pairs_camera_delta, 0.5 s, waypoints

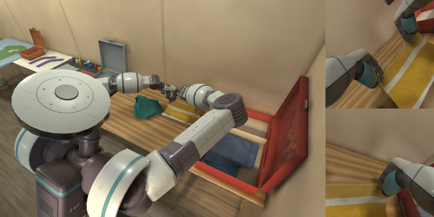R 255 -7 1348, 11 70 70, 82 -46 34, 0, tips 21 52 151, 25 71 154, 5 68 153. L 73 -71 1429, 11 70 70, -82 47 -34, 0, tips 24 -52 151, 30 -72 155, 6 -64 152. Base. Camera 1006, -4 -74 -67

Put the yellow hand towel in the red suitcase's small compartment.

R: position x=-2 y=-2 z=-5 rotation rx=+0.2 ry=+0.4 rz=-0.5 thumb thumb_x=+5 thumb_y=+30 thumb_z=-14 index index_x=+4 index_y=-24 index_z=-10 middle middle_x=+1 middle_y=-10 middle_z=-5 | L: position x=-3 y=-2 z=-5 rotation rx=+0.2 ry=+0.4 rz=-0.5 thumb thumb_x=+2 thumb_y=-29 thumb_z=-14 index index_x=-1 index_y=+27 index_z=-12 middle middle_x=+0 middle_y=+6 middle_z=-3 | base forward=+0 left=+0 turn_left=+0.0
